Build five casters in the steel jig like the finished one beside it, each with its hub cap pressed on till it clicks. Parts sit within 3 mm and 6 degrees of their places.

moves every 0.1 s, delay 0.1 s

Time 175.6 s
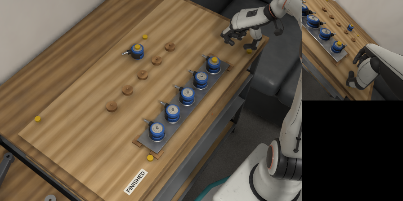C555 R594783516499600499408500540018t524539654i524595657m509562605r486557593l469556584e611678416

R525507516501507499500
R517505511501505499500
R509502506501503499500
R504500503
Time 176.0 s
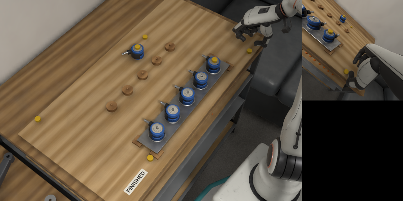C555 R604786523499600499413500549018t524539654i524595657m509562605r486557593l469556584e614681420

hold
hold
hold
hold
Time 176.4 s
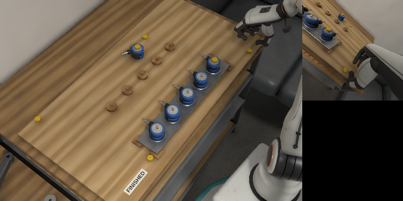C555 R604786524500600499413500549018t524539654i524595657m509562605r486557593l469556584e614681420

hold
hold
R499499498
hold
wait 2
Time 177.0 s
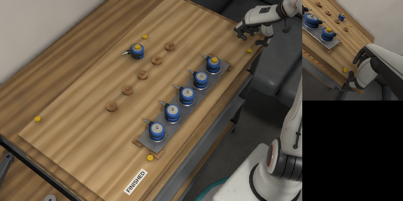C555 R604786523500600500413500549018t524539654i524595657m509562605r486557593l469556584e614680420

R500502496
R499506493
R499513491
R499518490t500502500i500497500
R500518494t501504500i501495500
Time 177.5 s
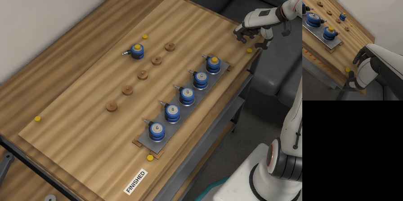C555 R604790521500600499413500549018t524539654i524595657m509562605r486557593l469556584e614680419

R500516497i501495500
R500511499t500503500i500495500
R500506499t500502500i500495500
R500502499t500502500i500495500
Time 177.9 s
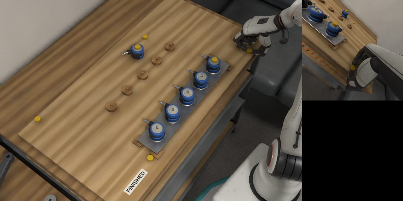C555 R604796520500600499413500549010t524543655i525588656m509562605r486557593l469556584e615681421

Rt500503500i501495500
Rt500503500
Rt500504500i501495500
Rt500500499i500499500m500500499r500500499l501500499
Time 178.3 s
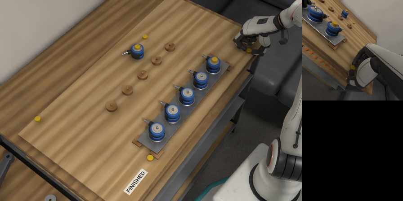C555 R604796520500600500413500549006t524546655i526585656m509562605r486557593l469556584e615681421

Rm500500497r499500498l501500498
Rm500500496r499501497l501500497
Rt500501500i500498500r500501497
Rm500500498l500500498
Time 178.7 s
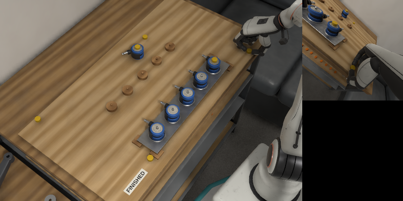C555 R604797520500600500413500549008t524545654i525586656m509562601r486558590l470556582e615681421

hold
Rr500500499
R500496498m500500499
R497489496
R490477492t500502500
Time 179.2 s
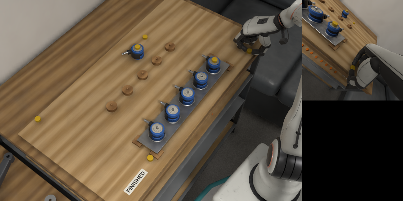C555 R603795519500600499413500549007t524545655i525585657m509562600r486558589l470556581e614680419

R482469486
R470469476500499500500
R458474468
R453477464500499500500
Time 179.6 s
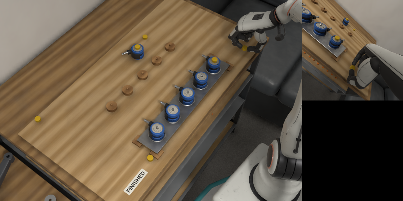C555 R588781508500600500412500548007t524545655i525585657m509562600r486558589l470556581e608674406

R451479462500498500500
R450482461
R451486463
R455492466499499501500
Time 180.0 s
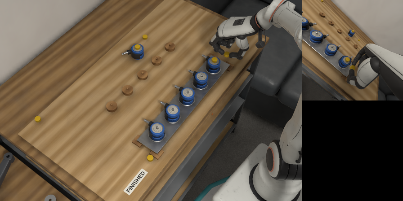C555 R569775493501600501412500547007t524545655i525585657m509562600r486558589l470556581e603669387

R459497468499498501500
R465499473
R473499480
R483499487
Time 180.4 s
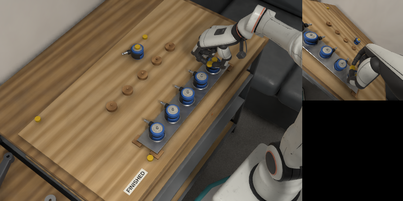C555 R553774482501600500411501546007t524545655i525585657m509562600r486558589l470556581e603668378

R490500492
hold
R499500499
hold
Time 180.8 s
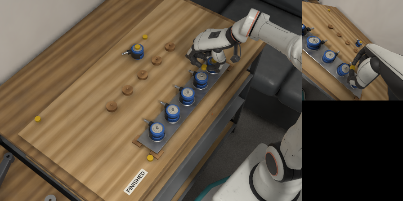C555 R550774479500600500411500546007t524545655i525585657m509562600r486558589l470556581e603668377

hold
hold
hold
R501499500
hold
hold
hold
R500500500
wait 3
R500501498
R498503495
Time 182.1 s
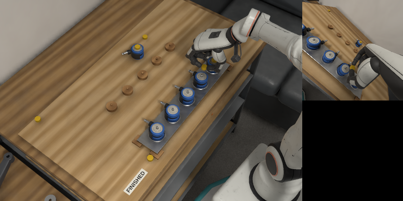C555 R551774480500600500411500546007t524545655i525585657m509562600r486558589l470556581e603668377

R497505492
R497506491
R497508493
R499510496
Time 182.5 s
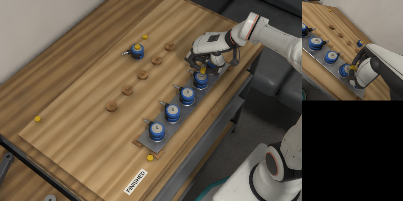C555 R549777476500600500411500546007t524545655i525585657m509562600r486558589l470556581e604668375

R500510498
R500508499
R500505500
R500503500
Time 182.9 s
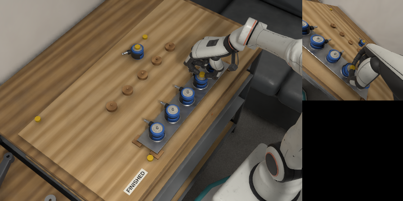C555 R549781476500600500411500546007t524546655i525585657m509562600r486558589l470556581e603668377

hold
hold
R501500499500499500500t501501499
Rt500501500i500499500
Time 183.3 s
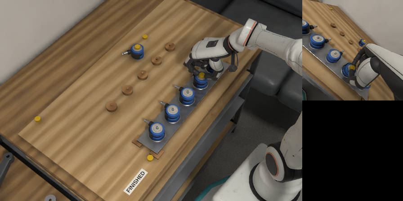C555 R549781476500600500411500545007t524546655i525585657m509562600r486558589l470556581e603668377

R500500500500499500500t500499500i500501500
Rt500498500
Rt500497500i500502500
Rt500497500i500503500
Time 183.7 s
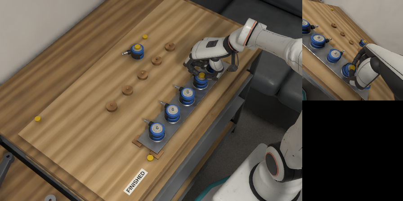C555 R549781476500600500410500544009t524544655i525587657m509562600r486558589l470556581e603668378

Rt500495500i499507500m500500501r500500501l500500501
Ri499507500m500500503r500500503l500500502
Rm500500504l500500503
R500495500m500500504r500500503
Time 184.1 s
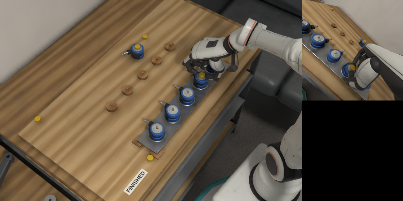C555 R549781476500600500410500544018t524539655i524594657m509562602r486558591l469556583e603668378

R499490502l501500502
R494485509
R487484517500499500500r500500501
R477491528
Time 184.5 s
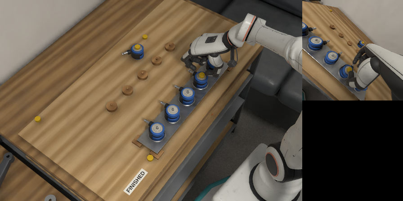C555 R546776480500600500410500544018t524538655i524595657m509562605r486558593l470556584e603668379

R470500538500499500500
R466506544m499500501
R464508546501498501500
R464508546
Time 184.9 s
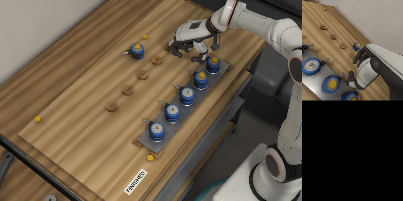C555 R532777498501600499409501542018t524539655i524595657m509562605r486558594l470556585e595672400

R464507546502499501500
R464507546502499501500
R465507544502499502500
R464507545502499502500
